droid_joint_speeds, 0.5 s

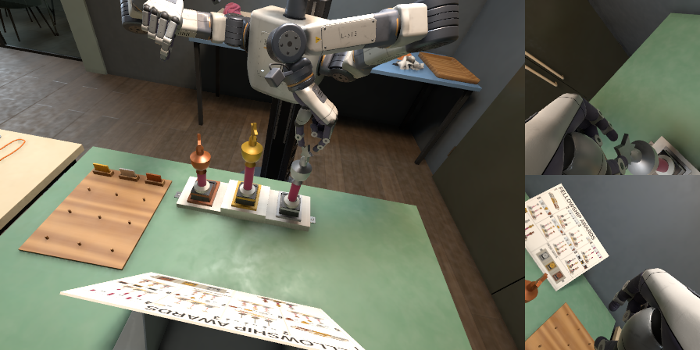R joints 96 47 -58 117 69 -81 28, 538 -129 1172, 40 -3 -92, 75 58 31, 22, tips 15 21 124, 15 73 126, 6 43 74, -10 40 66, -21 39 59. L joints 133 33 -125 100 104 -109 146, 506 262 1063, 0 0 -100, 9 -100 0, 11, tips 15 -28 124, 15 -65 125, 6 -44 74, -10 -40 66, -22 -39 60. Torso joints 620. Base. Camera 1009 351 1417, -67 -26 -69, -46 88 12

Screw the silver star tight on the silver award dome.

[0.00, 0.00, 0.00, 0.00, 0.00, 0.00, 0.00, 0.77, 0.000, 0.000, 0.000, 0.000, 0.000, 0.000, 0.000, 0.000, 0.000, 0.000, 0.000, 0.000, 0.000, 0.000, 0.000, -0.01, -0.16, -0.20, -0.34, 0.49, -0.07, 0.58, 0.89, 0.000, 0.000, 0.000, 0.000, 0.000, 0.000, 0.000, 0.000, 0.000, 0.000, 0.000, 0.000, 0.000, 0.000, 0.000, 0.000, 0.000, 0.000, 0.000]
